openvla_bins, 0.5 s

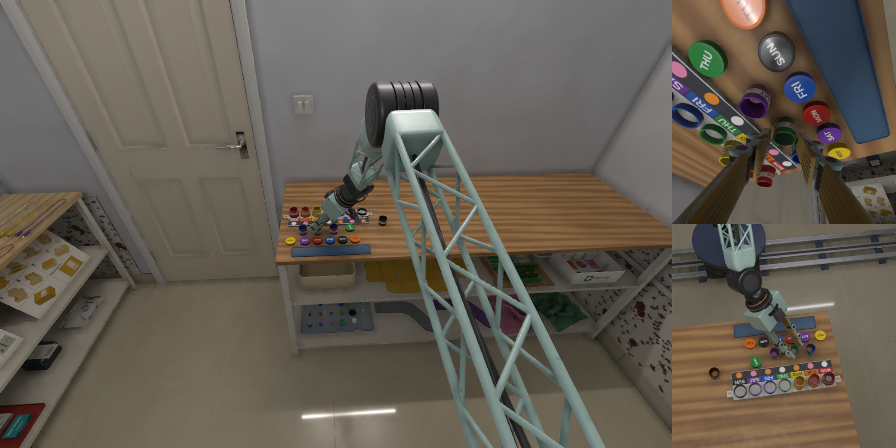R -78 4 1309, -46 43 78, -59 50 -63, 45. Camera 870, 0 -78 -62

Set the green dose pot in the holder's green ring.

129 123 125 128 128 128 47
